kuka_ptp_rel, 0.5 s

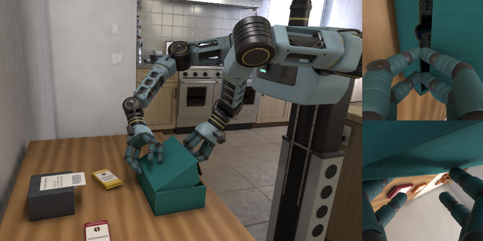R joints 82 23 -124 61 -1 42 30, 545 -12 97, 1 82 -57, -66 43 62, 64, tips 18 -40 131, 19 40 131, -19 31 131, -19 -30 131. L joints 99 -8 -131 112 47 -71 -43, 391 -31 90, 61 -1 -79, 79 -1 61, 0, tips 18 3 130, 19 -8 132, -19 -8 131, -19 3 130. Torso joints 764. Base. Camera 758 769 484, -36 -89 -29, -93 36 5

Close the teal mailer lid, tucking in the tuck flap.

R: PTP_REL {A1 -2.71, A2 -1.58, A3 0.58, A4 -3.81, A5 0.25, A6 1.08, A7 -1.42}
R: GRIP(49.9)
R: SET_thumb({thumb_x 0.5, thumb_y -6.8, thumb_z 0.0})
R: SET_index({index_x 0.0, index_y 9.1, index_z 0.9})
R: SET_middle({middle_x 0.0, middle_y 9.8, middle_z 0.7})
R: SET_ring({ring_x 0.0, ring_y -8.8, ring_z 1.0})
L: PTP_REL {A1 -4.45, A2 1.14, A3 0.45, A4 -0.16, A5 -6.09, A6 -5.40, A7 0.33}
